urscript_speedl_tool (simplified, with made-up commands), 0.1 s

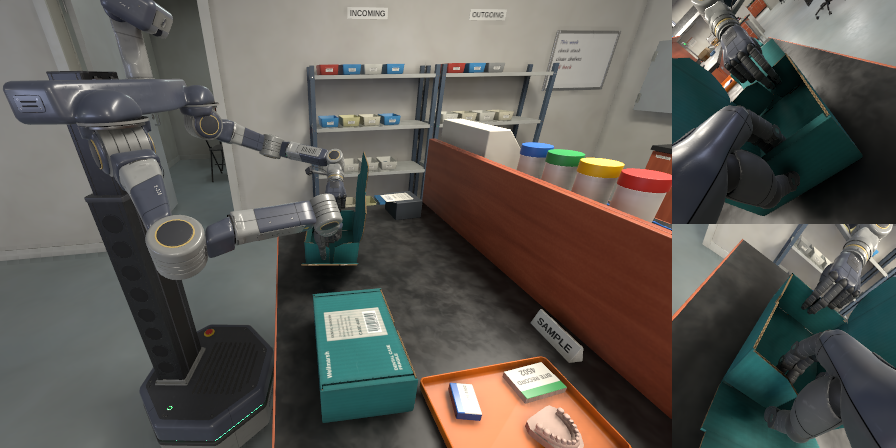R -44 462 771, 0 99 16, 1 -16 99, 32, tips 15 24 124, 24 70 126, 6 71 126, -10 40 62, -21 40 57. L -25 463 1002, 0 97 -24, 3 24 97, 5, tips 16 -36 124, 24 -56 125, 7 -56 125, -10 -44 56, -22 -42 51. Base. Camera 1337, -1 44 90, 100 2 0

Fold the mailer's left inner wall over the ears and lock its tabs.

right: speedl(in_tool([-0.076, -0.002, -0.008, 0.23, -0.45, -0.07]), a=5)
right: rq_move(168)
right: set_thumb([0.000, 0.000, 0.000])
right: set_index([0.000, 0.000, 0.000])
right: set_middle([0.000, 0.000, 0.000])
right: set_ring([0.004, -0.002, 0.016])
right: set_little([0.000, 0.000, 0.000])
left: speedl(in_tool([0.000, 0.000, 0.000, 0.00, 0.00, 0.00]), a=5)
left: rq_move(255)
left: set_thumb([0.013, -0.007, 0.002])
left: set_index([0.000, 0.000, 0.000])
left: set_middle([0.000, 0.000, 0.000])
left: set_ring([0.000, 0.000, 0.000])
left: set_little([0.000, 0.000, 0.000])
set_base([0.000, 0.000, 0.00])
